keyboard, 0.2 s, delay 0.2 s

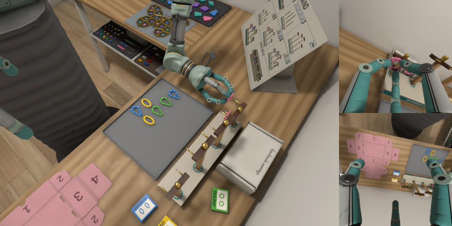R -290 254 167, 0 100 0, 87 0 50, 142, tips 0 -82 147, 71 41 147, -71 41 147. L 179 574 414, 75 11 -65, -24 -87 -43, 23, tips 0 19 146, 18 -10 146, -17 -10 146. Base. Camera 690, -3 86 52, 100 3 0

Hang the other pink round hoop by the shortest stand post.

L> d9 f2 s7 x14
